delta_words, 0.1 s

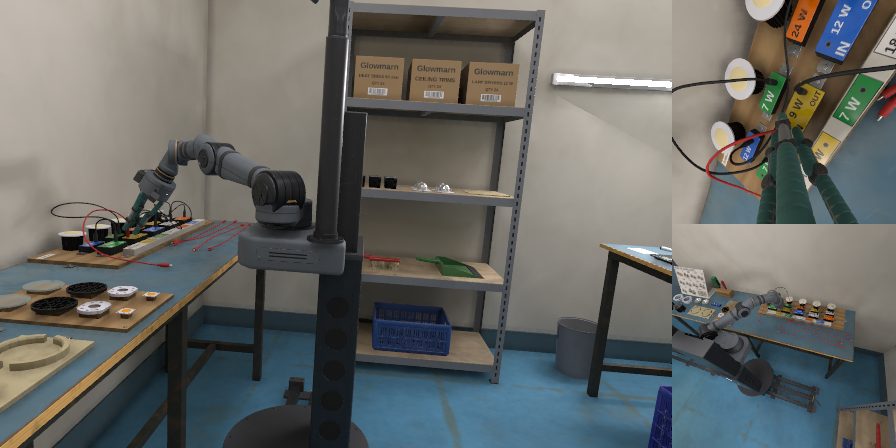R -653 292 1506, -53 85 5, 40 20 89, 24. Base. Camera 1124, 1 16 99, 100 -6 0

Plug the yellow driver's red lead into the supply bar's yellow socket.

R right 7 up 11 near 2 tipright 1 B500500500
